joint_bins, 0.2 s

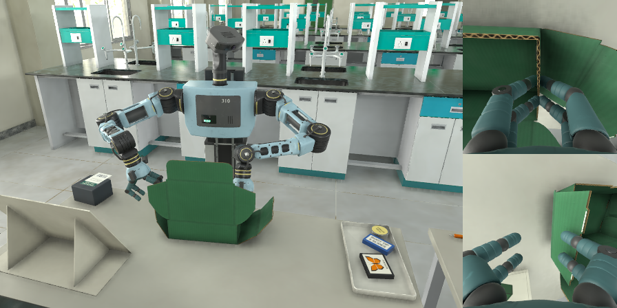R joints 63 55 -63 99 90 -84 -49, 487 -203 125, 1 34 -94, 2 94 34, 54, tips 19 -33 118, 19 38 123, -19 36 121, -19 -35 119. L joints 66 45 -83 115 51 -80 -19, 483 137 67, 37 0 -93, 0 100 -1, 0, tips 18 4 130, 19 -8 130, -19 -5 129, -19 4 129. Torso joints 666. Base. Camera 1546 243 771, -91 -12 -40, -13 99 -1

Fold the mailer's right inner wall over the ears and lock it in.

125 120 128 129 130 139 134 112 128 133 124 128 130 130 128 129 129 128 134 124 124 132 124 137 106 133 139 0 128 128 128 128 128 128 128 128 128 128 128 128 128 128 128 128
